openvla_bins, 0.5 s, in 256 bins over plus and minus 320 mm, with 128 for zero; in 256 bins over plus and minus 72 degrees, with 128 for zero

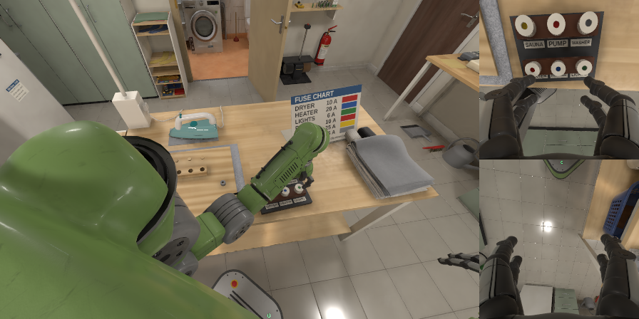R 592 327 469, 0 60 80, -29 -77 57, 126, tips 18 -74 147, 18 74 147, -18 74 147, -18 -74 147. L 198 94 722, 0 61 79, 99 -13 10, 75, tips 18 46 147, 18 -45 147, -18 -45 147, -18 46 147. Base. Head 37 53. Camera 777, 0 -61 -80

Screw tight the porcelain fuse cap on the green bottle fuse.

128 128 128 128 128 128 255 128 128 128 128 128 128 128 128 128 128 128 128 125 107 132 128 128 128 187 128 129 128 128 127 128 128 127 128 128 129 128 128 128 128 128 128
